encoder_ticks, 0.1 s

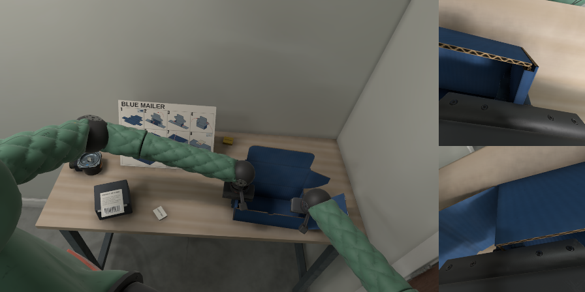R joints 33 58 -59 99 49 -54 28, 736 -413 879, 36 9 -93, -23 97 0, 3. L joints 58 10 -93 84 59 -79 91, 670 -173 870, 0 0 -100, -23 97 0, 9. Torso joints 933. Base. Camera 65 -262 1882, 64 19 -75, 35 -93 7
2418,2712,1374,3172,2601,1428,2370,3,2710,2160,989,3001,2717,1152,3088,9,933,0,0,2048

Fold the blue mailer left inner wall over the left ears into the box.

2409,2709,1375,3170,2581,1444,2383,2,2709,2162,989,3003,2714,1156,3088,8,933,0,0,2048
